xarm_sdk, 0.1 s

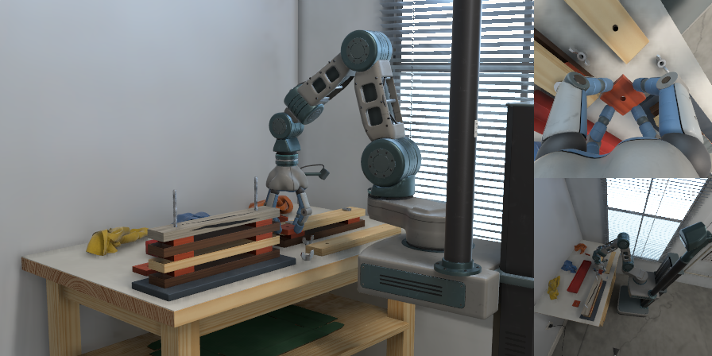R 503 -37 912, -1 0 -100, 9 100 0, 51, tips 0 -35 156, 35 0 157, 0 34 157, -34 0 157. Base. Camera -646 1482 1337, 62 -77 -16, -78 -62 0
arm.set_servo_cartesian([503.5, -37.3, 912.5, -179.8, -0.3, 174.6])
arm.set_gripper_position(268)
arm.move_thumb(0.0, -35.2, 156.4)
arm.move_index(35.2, 0.0, 156.5)
arm.move_middle(0.0, 34.4, 156.9)
arm.move_ring(-34.3, 0.0, 156.9)
base.move(0.0, 0.0, 0.0)

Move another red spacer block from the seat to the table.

arm.set_servo_cartesian([503.3, -36.5, 873.4, -179.8, 0.1, 174.6])
arm.set_gripper_position(189)
arm.move_thumb(0.0, -25.4, 153.4)
arm.move_index(17.8, 0.0, 150.3)
arm.move_middle(0.0, 16.6, 150.7)
arm.move_ring(-16.6, 0.0, 150.6)
base.move(0.1, 0.0, 0.0)
